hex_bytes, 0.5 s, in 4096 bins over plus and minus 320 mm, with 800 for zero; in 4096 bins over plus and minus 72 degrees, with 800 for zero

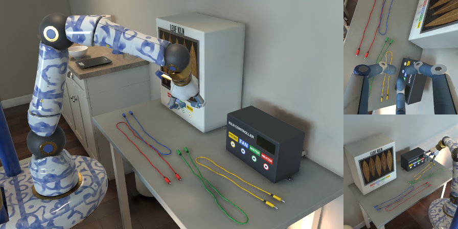R 36 466 989, 14 81 57, 89 -36 29, 22, tips 0 -19 133, 16 9 132, -16 9 132. Base. Camera 758, -2 46 89, 100 5 0

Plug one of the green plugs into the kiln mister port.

789759C7A9688B56A1D8B800800800800800800800800800800800800
